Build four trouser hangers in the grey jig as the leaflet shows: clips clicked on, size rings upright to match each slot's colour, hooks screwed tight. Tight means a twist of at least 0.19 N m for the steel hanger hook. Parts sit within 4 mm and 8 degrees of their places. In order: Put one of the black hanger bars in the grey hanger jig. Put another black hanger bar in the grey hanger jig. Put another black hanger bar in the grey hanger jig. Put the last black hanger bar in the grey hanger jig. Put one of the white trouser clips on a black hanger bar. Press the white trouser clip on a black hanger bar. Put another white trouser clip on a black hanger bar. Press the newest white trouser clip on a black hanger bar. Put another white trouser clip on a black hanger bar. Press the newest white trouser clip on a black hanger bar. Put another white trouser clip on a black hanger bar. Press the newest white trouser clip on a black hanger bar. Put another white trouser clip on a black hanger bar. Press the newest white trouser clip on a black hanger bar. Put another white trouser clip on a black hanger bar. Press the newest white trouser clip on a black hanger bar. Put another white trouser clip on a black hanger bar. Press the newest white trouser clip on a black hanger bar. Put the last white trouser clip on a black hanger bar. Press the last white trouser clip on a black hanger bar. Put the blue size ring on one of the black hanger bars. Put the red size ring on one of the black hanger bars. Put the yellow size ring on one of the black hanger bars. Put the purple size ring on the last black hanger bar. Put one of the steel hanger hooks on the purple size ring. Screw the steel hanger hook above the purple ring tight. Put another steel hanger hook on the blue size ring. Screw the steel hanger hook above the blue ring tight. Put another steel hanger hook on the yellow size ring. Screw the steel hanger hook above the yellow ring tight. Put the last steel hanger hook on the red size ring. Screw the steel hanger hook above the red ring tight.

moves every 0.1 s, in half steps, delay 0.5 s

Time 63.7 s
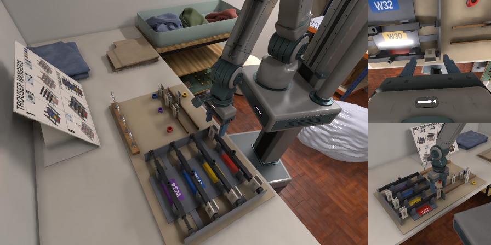C549 R532638368500600499452501588070e566506403

R505524494
R500524500
R500526500
R500528500
hold
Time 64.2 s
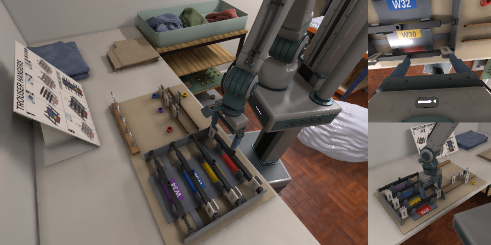C549 R539636356499600502452498588104e570506397

hold
R500510500
R499488502
R496444505
R492404517500500500460
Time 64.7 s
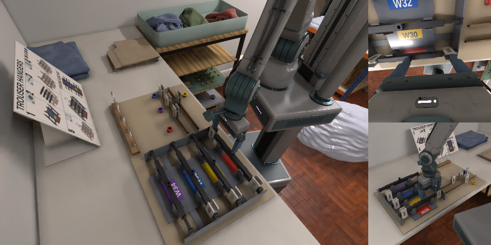C549 R539638355498600502452497588105e570508395

R470408555500500500460
R445442594498500499460
R426476622498500499483
R424490628498500499500
R426498627
R426500627
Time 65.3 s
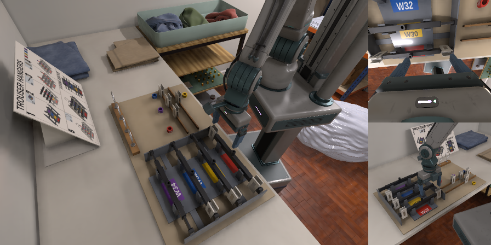C549 R539632356499600502452497588104e574503401

R426502630500500500500
R426504627498500499500
R428520624
R431540616
R445570591500500500500
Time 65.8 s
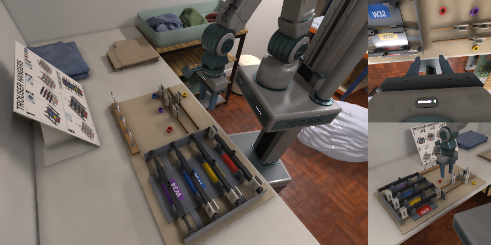C549 R522621384499600501452499588048e574499416

R463590562
R481584531
R494560511
R500528500
R500510500
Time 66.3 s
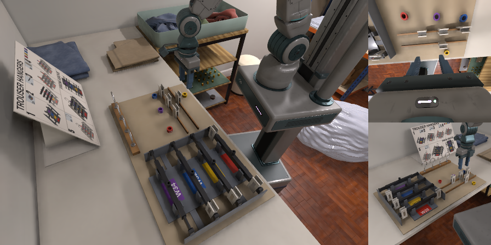C549 R505624412500600500452500588048e563502424

R500500500499500502500
Re502500494
hold
hold
hold
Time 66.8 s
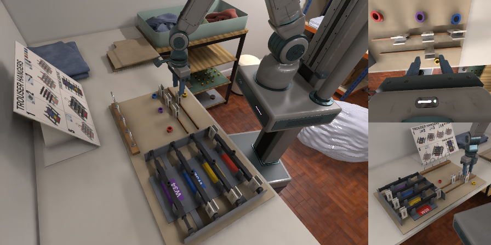C549 R498641424500600500452500588048e548510426

R500514500
R498528499
R498538499
R498534499500500500460
R500520500500500500460
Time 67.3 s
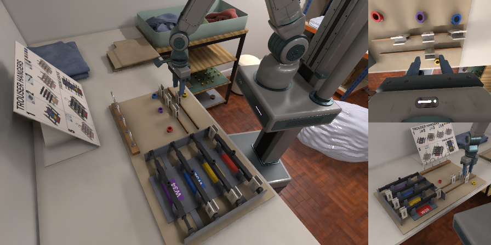C549 R498641423500600500452500588048e548510425

R500508500500500500471
hold
R500506500
R500494500
R501474498
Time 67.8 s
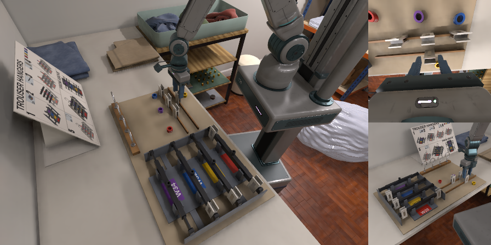C549 R497648423500600500452500588029e543514425

R501440498
R503414492
R510414457
R522432416
R530460382
R532482373
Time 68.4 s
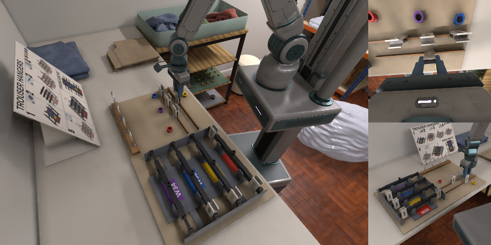C549 R497647423500600500452500588029e545513425

R531496370500500500500
R533500369
R534500367499500502500
R533500369
R528504378
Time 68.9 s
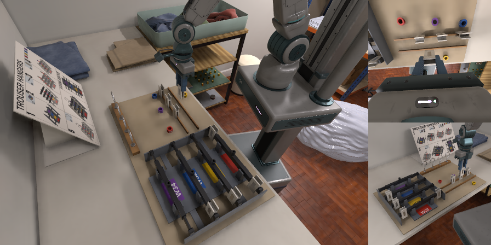C549 R501628409499600500452500588029e559504421

R525506391
R520510422
R514512453
R505508481
hold
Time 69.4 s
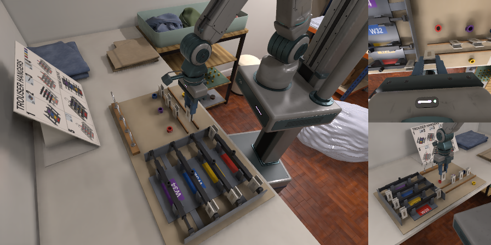C549 R510628376499600500452500588029e563505408

hold
hold
R500500500
R500502500
R498510499
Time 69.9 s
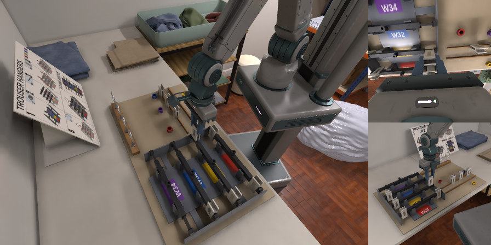C549 R515630359499600500452500588029e563509399

R497518500
R497526500
R500532500
R500536500
R500534500
R500528500
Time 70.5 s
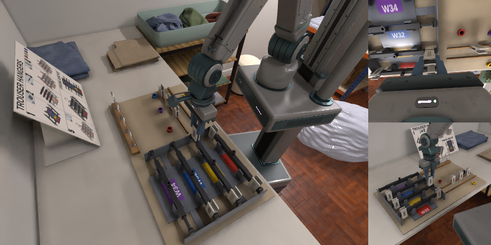C549 R515631359499600499452500588029e563509399

R500520500500500500511
hold
hold
hold
R502498501
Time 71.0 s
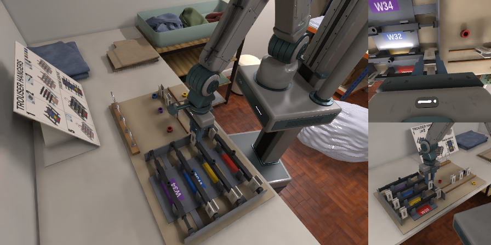C549 R514639359499600499452500588029e559513395

R500488500
R501474498500500500540
R511470483500500500540
R520474465503500500540
R526486449504500501525
R527496448504500501500
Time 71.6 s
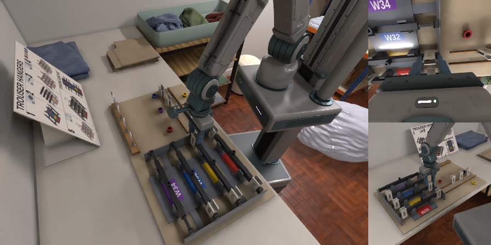C549 R514641358499600499452500588040e558514394

R524508458
R516514469502500501500
R509522484
R504526495
R500524500
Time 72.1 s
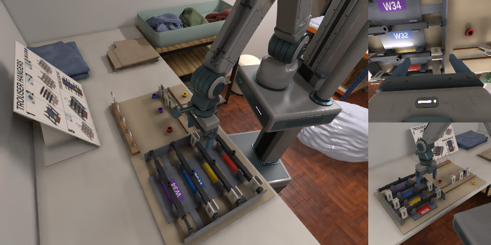C549 R518635353499600501452499588104e562512393

R500530500
hold
hold
R500516500
R499496502
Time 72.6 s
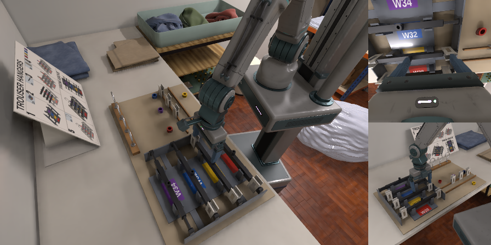C549 R522638346498600503452497588104e563514388

R499458502
R497422510
R481426548
R459462592498500499460
R443490620500500497460
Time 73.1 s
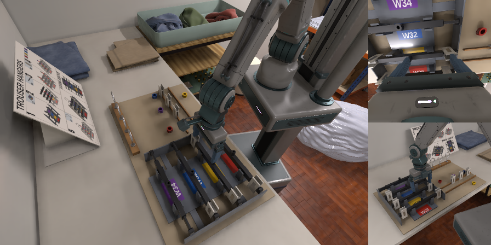C549 R522638346498600502452497588105e563515387

R444496626498500499462
R445498624
R445502624498500499500
R444512623
R448528617498500499500
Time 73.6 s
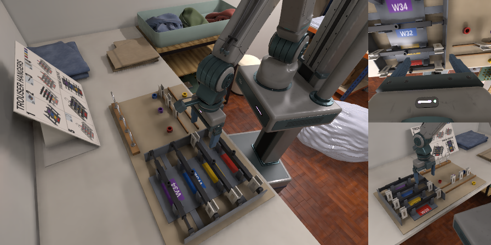C549 R518627355498600502452497588086e566508397

R457552596
R466568570e443532509
R481564538e454530498
R493546515e469522494
R500524503e485510496
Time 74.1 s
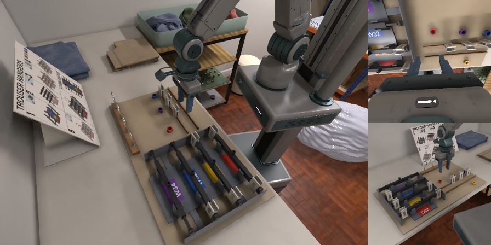C549 R503627386500600500452499588048e560506411

Re494504498
hold
hold
R500506500
R500516500
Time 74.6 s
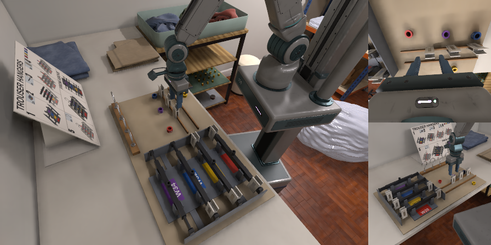C549 R496639401500600500452500588048e548512414

R500526500
R500532500
R500528500
R500520500498500499460
R500510500498500499460
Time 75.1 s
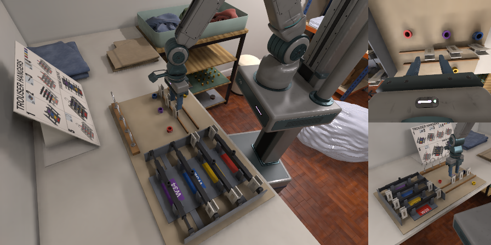C549 R496642401500600500452500588048e548513414

R500504500500500500463
R500502500
R500500500
R500486500
R500466500
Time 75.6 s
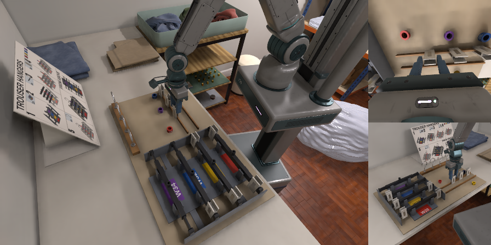C549 R496648401500600500452500588029e543516413

R500432500
R500408493
R502406454
R508424410
R510456374
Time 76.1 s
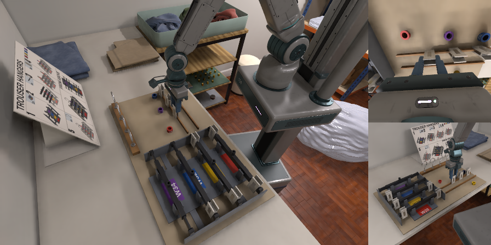C549 R496648401500600500452500588030e544516413

R512480363
R513496359
R513500359
R513500359
R513500359
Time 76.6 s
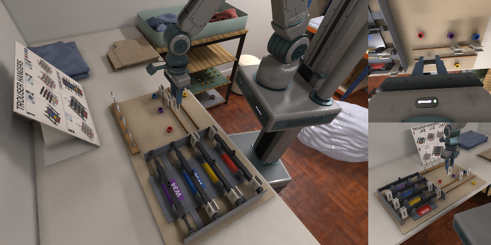C549 R497627389500600500452500588030e556508413

R514500357e502540426
R512500356
R511500357499500502500
R511500360
R511500360
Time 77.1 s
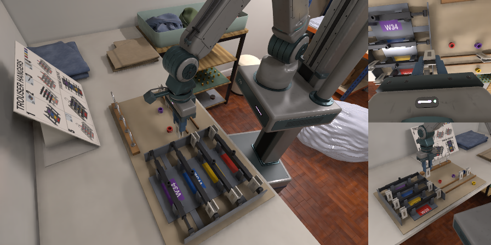C549 R501626354500600500452500588030e557513398

R511502360
R511508367
R510514382
R508518418
R504520452
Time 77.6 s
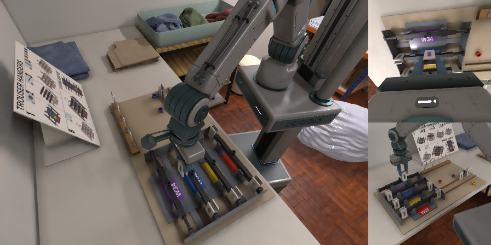C549 R505626318500600500452500588030e556525379

R499514482
hold
R501500498
hold
hold
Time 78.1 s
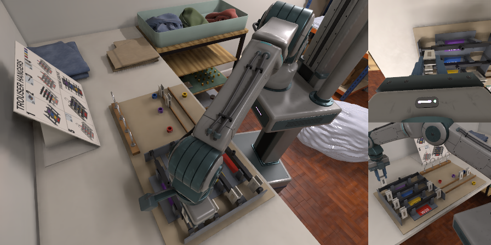C549 R508629290500600500452500588030e555546362

hold
R499508502498500499500
R500520500
R500530500
R500534500
R500536500
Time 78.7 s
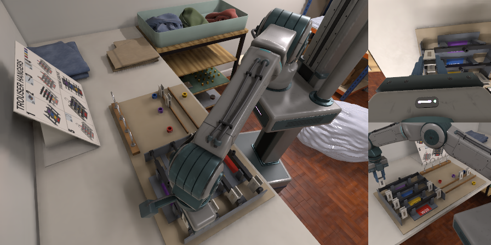C549 R508630289500600500452500588030e555549360

R499536502
R500530500
R500520500499500502511
R500510500
hold
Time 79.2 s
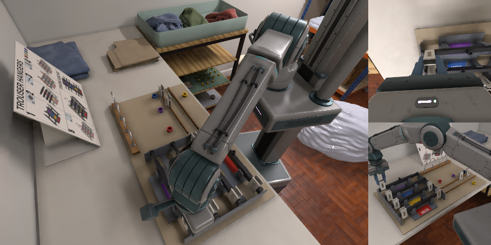C549 R508636289500600499452501588030e554551360

hold
R500498500
R500484500
R499470504500500500540
R489466521498500499540
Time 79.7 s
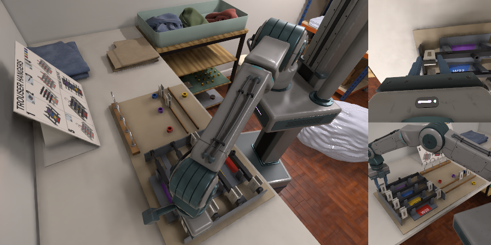C549 R508642289500600499452501588041e554553359

R477474543497500498540
R469486557497500498530
R472496557
R481512541498500499500
R489522524
R496528509
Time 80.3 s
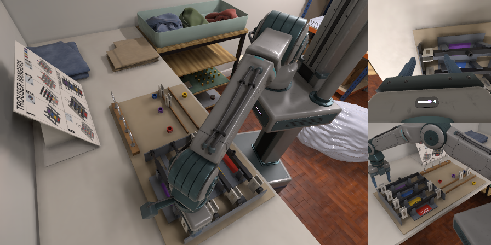C549 R507637291500600498452502588083e554550360

R499528502
R500532500
R500540500
R501542498
hold
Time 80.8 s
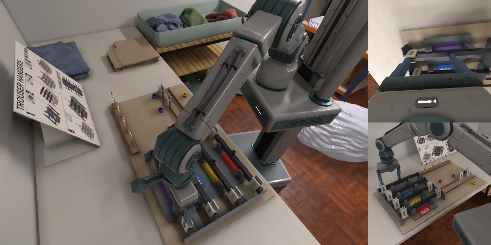C549 R501638301501600496452504588104e550544367

hold
hold
R500526500
R500506500
R500468503
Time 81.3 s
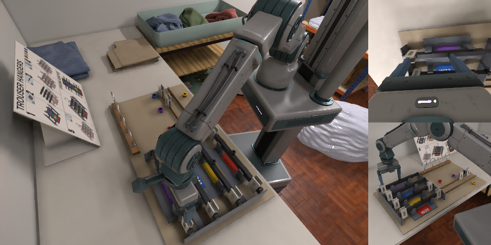C549 R501638301500600496452504587104e550544366

R500430513
R494422554500500500500
R491450601500500500460
R485482632500500500460
R486492640502500501462
R487498641503500500500
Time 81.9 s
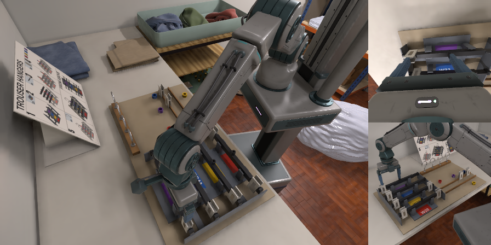C549 R501637301502600497452503588104e550543367

R487500639
R486500640
R486500640
R487500639503500500500e506466558
R485500637
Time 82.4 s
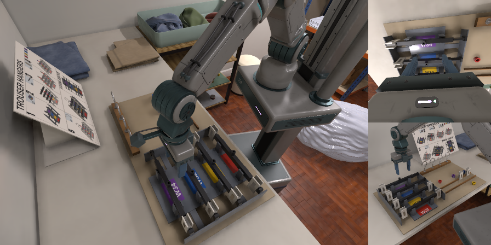C549 R498626322501600496452504587064e552525382

R485500637502500501500
R486500640502500501500
R486500640
R485500637
R485506637503500500500
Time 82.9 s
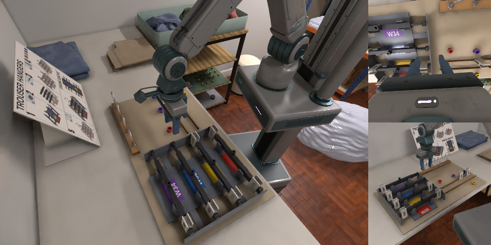C549 R494626357501600497452503588048e553514400

R486516633
R489546603
R493574565
R497574530502500501500
R499554512
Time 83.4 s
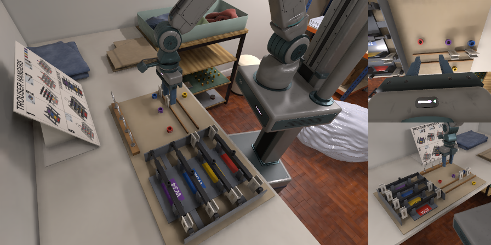C549 R490626391500600498452502587048e553509415

R502526501
hold
R498500499
hold
hold
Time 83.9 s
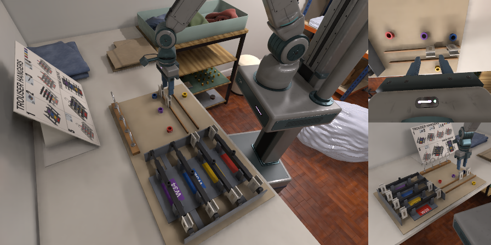C549 R487638417500600499452501587048e545513423

hold
R500514500
R500528500
R500538500
R500532500500500500460
R500520500500500500460
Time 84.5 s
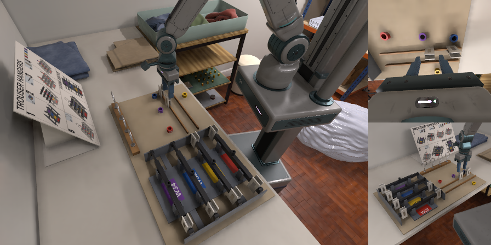C549 R487641417500600500452500588048e543515422

R500508500500500500460
R500504500500500500490
R500502500500500500490
R500488500500500500490
R500470500
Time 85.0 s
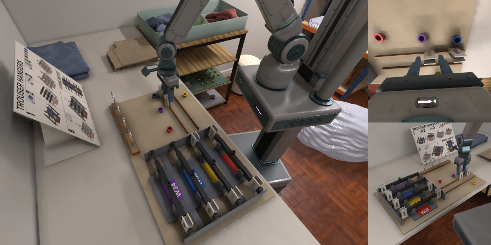C549 R487648417500600500452500587046e539518422

R500436500
R502412491
R506412452
R513434407500500500500
R518464375
R518484365
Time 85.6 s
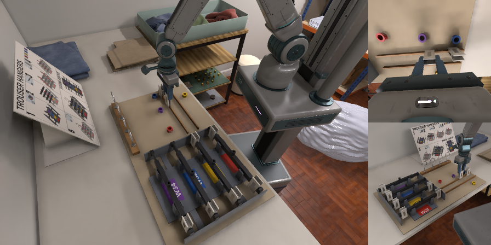C549 R487644417500600500451500587029e540517422

R519496363
R520500362
R520500362
R516500364
R517504372e505526434
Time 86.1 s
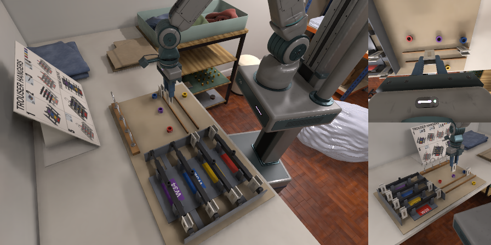C549 R490628399499600500452500588029e552509417

R515506385
R513510417
R506512449
R503508480
hold
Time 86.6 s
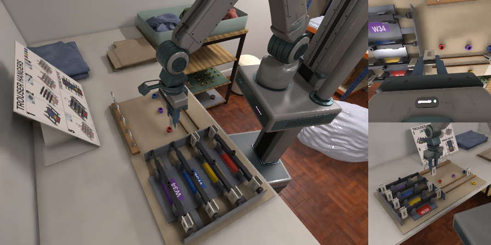C549 R494628368500600500452500588029e553513402

R500500500
hold
hold
hold
hold
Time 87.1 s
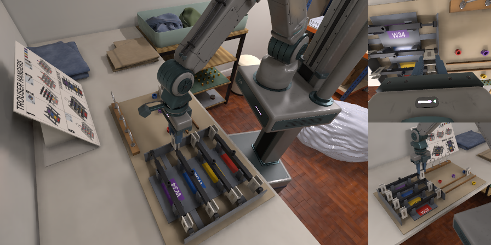C549 R497630349500600500452500588029e553518392

R500508500
R500520500
R502530501
R499534502
R499536502
R500534500
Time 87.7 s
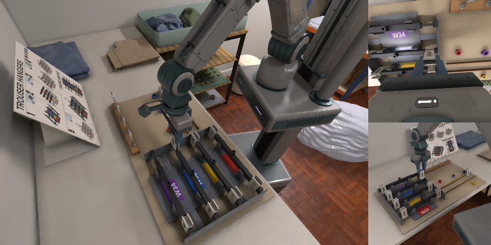C549 R497630349500600499452500588029e553518392

R500528500
R500520500500502500511
R500512500
R500504500
hold
